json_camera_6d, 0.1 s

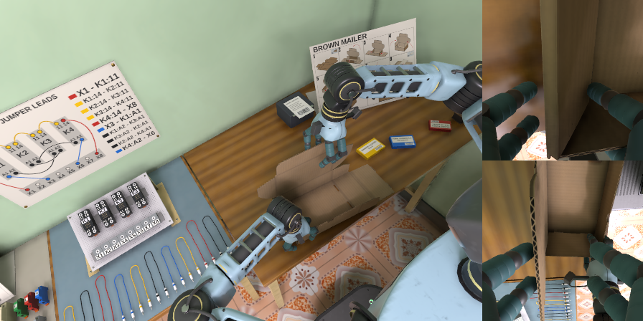R 219 -20 754, -1 67 74, 44 67 -60, 48, tips 19 -32 131, 19 32 131, -19 32 131, -19 -32 131. L 184 242 863, 35 50 79, 85 -52 -4, 44, tips 18 30 130, 19 -31 131, -19 -31 131, -19 31 131. Base. Camera 888, -18 -59 -79
{"right": {"position": [0.219, -0.020, 0.754], "rotation": [0.897, -0.321, 0.304, 0.442, 0.666, -0.601], "gripper": 0.048, "thumb": [0.019, -0.032, 0.131], "index": [0.019, 0.032, 0.131], "middle": [-0.019, 0.032, 0.131], "ring": [-0.019, -0.032, 0.131]}, "left": {"position": [0.184, 0.242, 0.863], "rotation": [-0.397, -0.688, 0.607, 0.850, -0.525, -0.038], "gripper": 0.044, "thumb": [0.018, 0.030, 0.130], "index": [0.019, -0.031, 0.131], "middle": [-0.019, -0.031, 0.131], "ring": [-0.019, 0.031, 0.131]}, "base": [0.000, 0.000, 0.000]}

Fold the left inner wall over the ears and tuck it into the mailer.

{"right": {"position": [0.219, -0.020, 0.754], "rotation": [0.897, -0.321, 0.304, 0.442, 0.666, -0.601], "gripper": 0.048, "thumb": [0.019, -0.033, 0.131], "index": [0.019, 0.033, 0.131], "middle": [-0.019, 0.033, 0.131], "ring": [-0.019, -0.032, 0.131]}, "left": {"position": [0.185, 0.244, 0.864], "rotation": [-0.394, -0.673, 0.625, 0.862, -0.508, -0.004], "gripper": 0.044, "thumb": [0.018, 0.028, 0.130], "index": [0.019, -0.030, 0.131], "middle": [-0.019, -0.031, 0.131], "ring": [-0.019, 0.031, 0.131]}, "base": [0.000, 0.000, 0.000]}
